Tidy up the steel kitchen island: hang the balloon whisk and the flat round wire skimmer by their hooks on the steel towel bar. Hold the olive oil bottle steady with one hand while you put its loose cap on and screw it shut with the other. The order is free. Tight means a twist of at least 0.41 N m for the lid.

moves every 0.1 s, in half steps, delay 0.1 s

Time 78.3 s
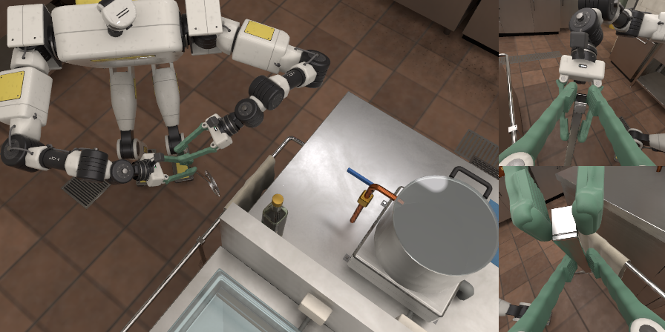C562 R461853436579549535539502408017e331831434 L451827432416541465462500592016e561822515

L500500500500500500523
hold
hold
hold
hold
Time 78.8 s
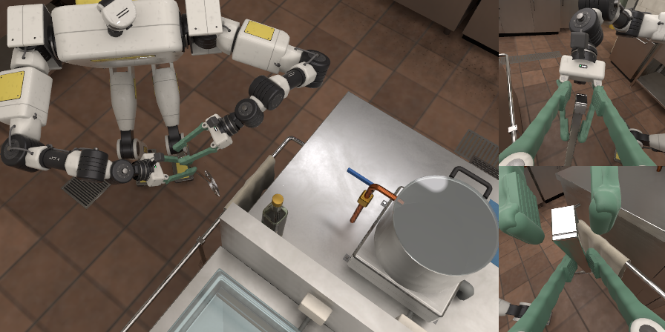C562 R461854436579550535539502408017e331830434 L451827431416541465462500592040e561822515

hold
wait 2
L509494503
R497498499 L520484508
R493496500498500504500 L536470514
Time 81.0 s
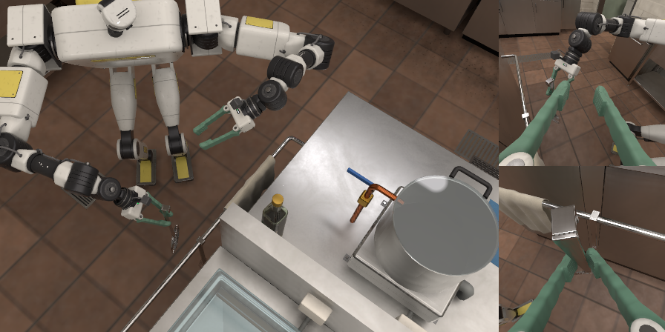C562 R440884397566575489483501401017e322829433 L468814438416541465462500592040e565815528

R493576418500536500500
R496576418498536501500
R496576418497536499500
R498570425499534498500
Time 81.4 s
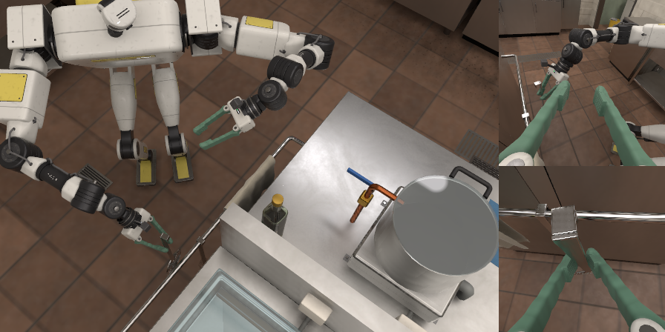C562 R439900379560575473457501409017e326837435 L468814438416541465462500592040e565815528

R497560435500530500500
R499542455498522501500
R501524473497514499500
R501512487
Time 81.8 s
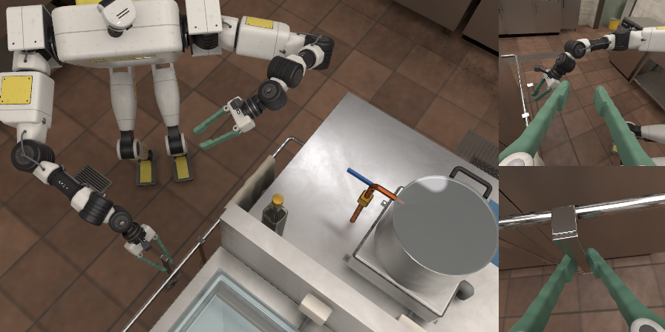C562 R438912367554575462441501419017e333843437 L468814438416541465462500592040e565815528

hold
hold
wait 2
R504498495
R511498491
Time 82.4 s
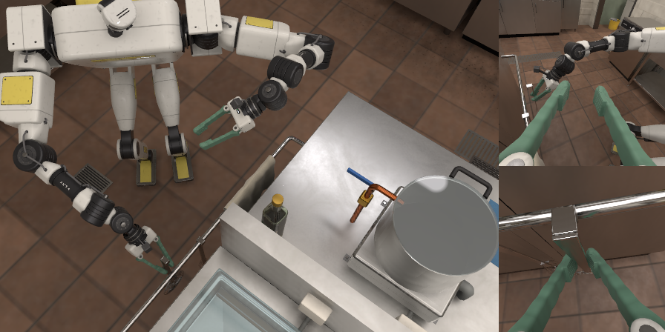C562 R439913366553575460440501420017e334844437 L468814438416541465462500592040e565815528

R519500485
R525502481499500498500
R529504478
R524506479497498499500
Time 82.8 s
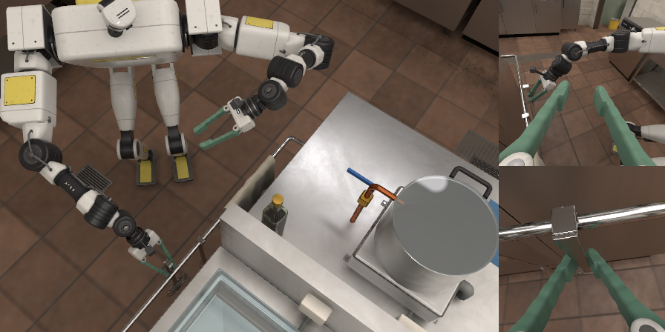C562 R442913363554574461440501420017e340842438 L468814438416541465462500592040e565815528

R519510485
R512514489
R506518494500502500500
R502520499
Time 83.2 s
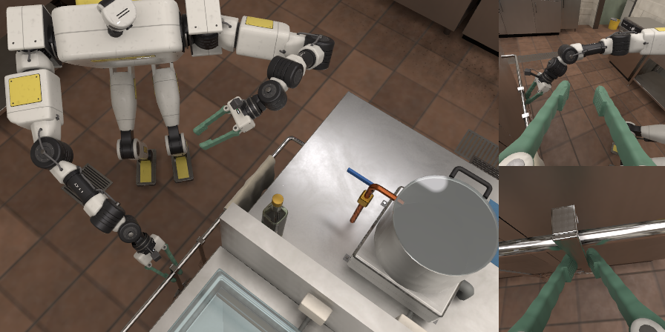C562 R447916360555574461441501419017e349842439 L468814438416541465462500592040e565815528

R500520500
R500518500
R500514500
R498512501
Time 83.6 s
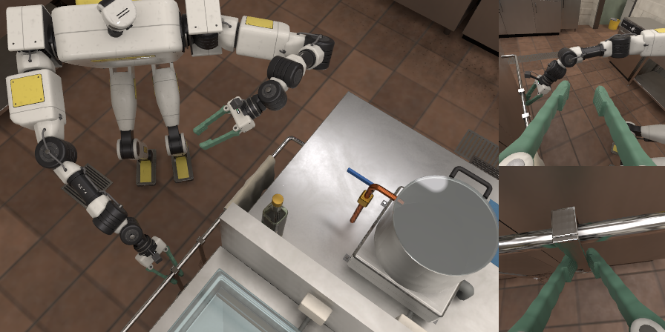C562 R447919359555574460440501420017e351843440 L468814438416541465462500592040e565815528

hold
hold
hold
R501500502500500500525
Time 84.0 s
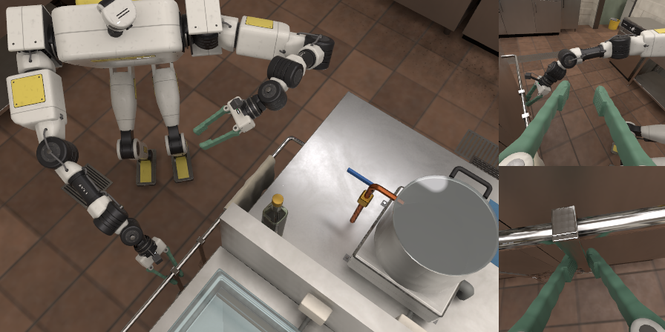C562 R447921360554574460440501420017e352844441 L468814438416541465462500592040e565815528

hold
R500500500
hold
hold
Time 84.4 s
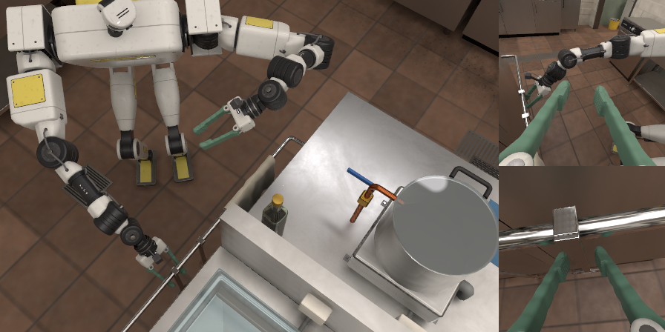C562 R447921360554574460440501420042e352844441 L468814438416541465462500592040e565815528

hold
R497498502
R491496508
R480492516 L500500500
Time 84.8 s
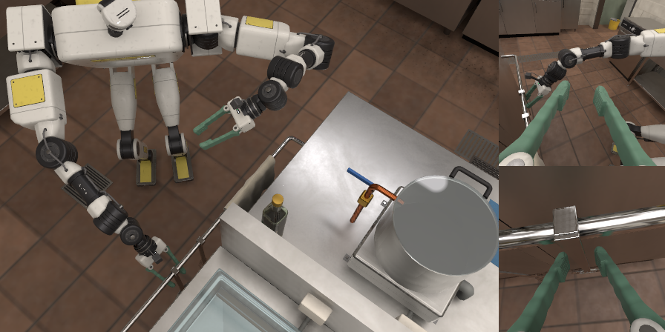C562 R446921360554574460440501420042e351844440 L468814438416541465462500592040e565815528

R466484525
R453474534
R446466541
R442460546
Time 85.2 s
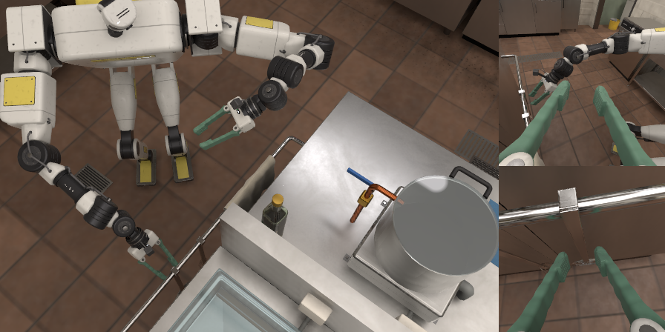C562 R438916366554574460440500420042e337845438 L468814438416541465462500592040e565815528

R440452547
R443450545502498499504
R450452541
R461462531503498501518
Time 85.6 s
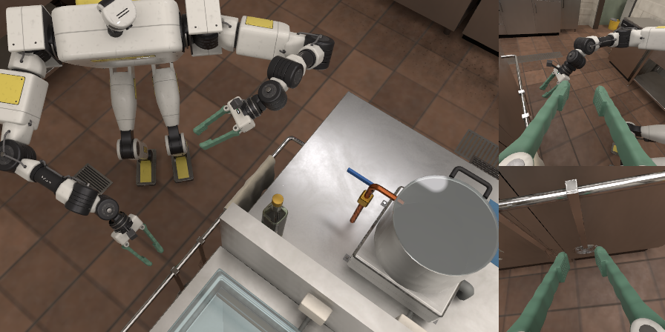C562 R426906376555573460440500420045e317845438 L468814438416541465462500592040e565815528

R475474519
R488486511
hold
R498500501
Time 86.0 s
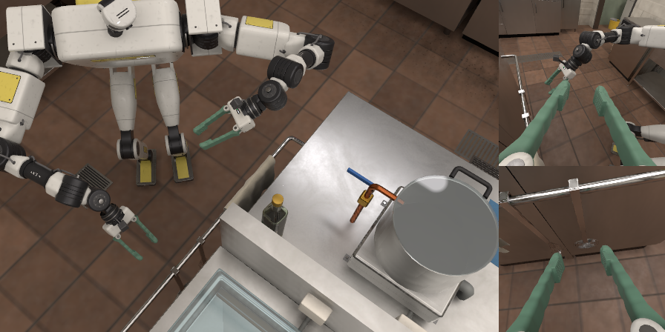C562 R421901379555574460441501419060e309842438 L468814438416541465462500592040e565815528

hold
R500500500
hold
hold
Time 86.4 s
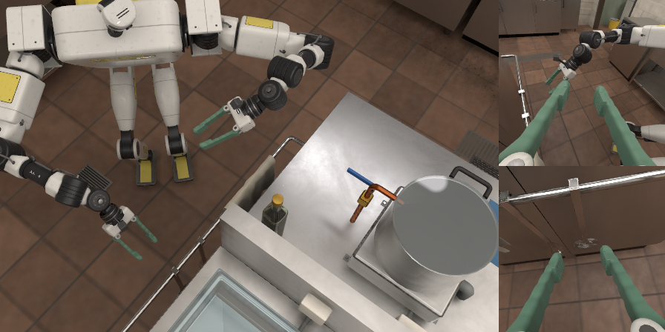C562 R421901380555574461441501419060e309842438 L468814438416541465462500592040e565815528

hold
hold
hold
hold
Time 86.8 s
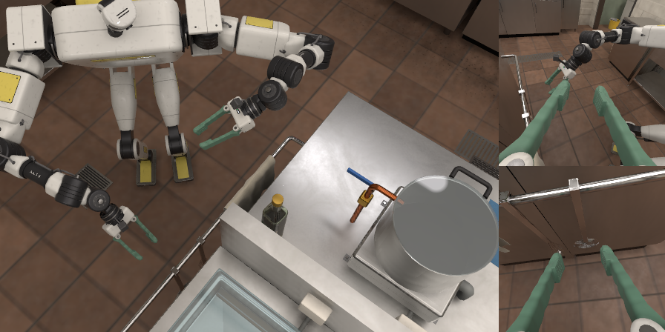C562 R421901380555574461441501419060e309842438 L468814438416541465462500592040e565815528

hold
hold
hold
hold
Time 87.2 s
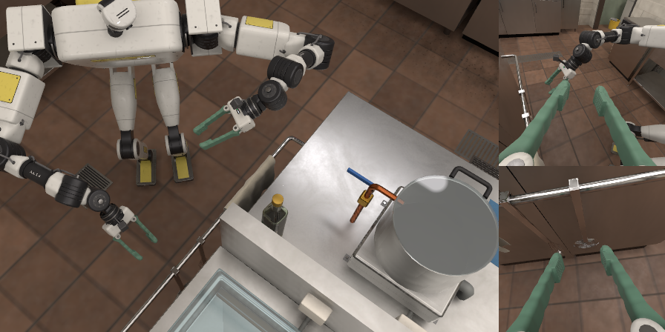C562 R421901379555574461441501419060e309842438 L468814438416541465462500592040e565815528

done
